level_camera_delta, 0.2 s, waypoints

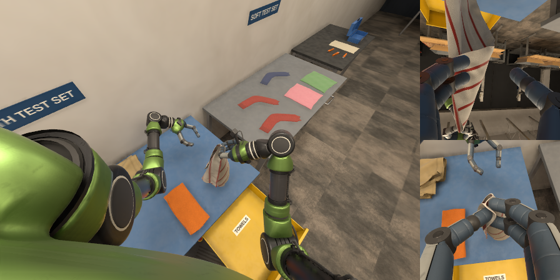R 56 552 344, -46 69 55, 76 -1 65, 0, tips 0 -5 142, 12 7 145, -12 5 144. L -89 732 514, 74 50 -44, 51 0 86, 50, tips 0 34 146, 12 -33 147, -12 -33 147. Base. Head 20 55. Camera 1823, 0 82 57, 100 0 0

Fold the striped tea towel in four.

R501499500500500499500t500521487i500481491m500484491 L500500500500501500501t500500500i500500500m500500500 B500500500
